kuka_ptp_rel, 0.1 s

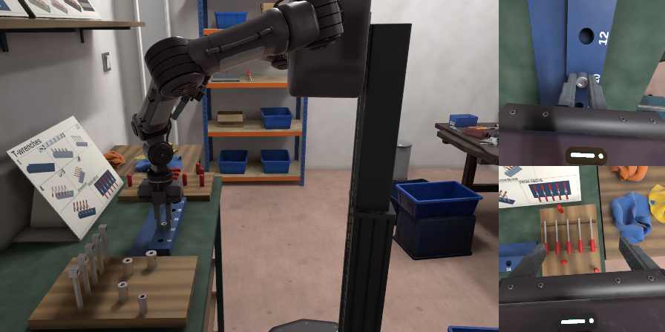R joints 40 59 -42 114 -67 -37 109, 544 -234 274, 56 10 -82, 18 -98 0, 110. L joints 74 31 -114 82 -57 -10 62, 461 167 50, 0 1 -100, -98 -18 0, 16. Torso joints 916. Base. Camera 71 1086 568, 15 -93 -34, -99 -16 -1

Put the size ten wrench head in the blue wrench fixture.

R: PTP_REL {A1 0.02, A2 -0.03, A3 -0.01, A4 -0.05, A5 0.00, A6 0.00, A7 -0.02}
L: PTP_REL {A1 -0.06, A2 -0.08, A3 0.00, A4 -0.14, A5 0.04, A6 0.03, A7 -0.04}
L: GRIP(32.3)
